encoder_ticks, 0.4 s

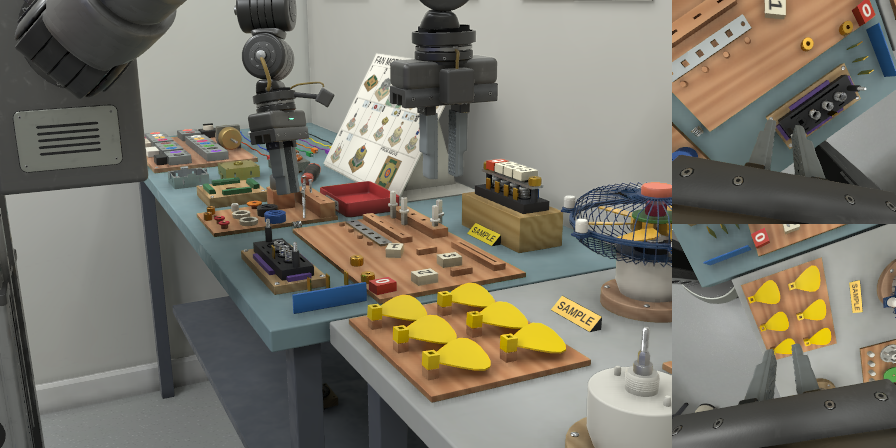R joints 135 46 -131 120 -69 22 -113, 451 -349 1074, 0 0 -100, 100 0 0, 21. L joints 111 13 -115 135 -52 -7 -16, 367 64 967, 5 -22 -97, -68 -72 13, 22. Torso joints 748. Base. Camera 68 -1175 1274, 28 92 -28, 95 -30 -3
3583,2571,553,3412,1258,2304,763,21,3311,2199,740,3579,1461,1971,1869,22,748,0,0,2048

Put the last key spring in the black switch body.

3585,2572,553,3412,1257,2305,762,21,3310,2419,660,3594,1465,1982,2094,22,747,0,0,2048
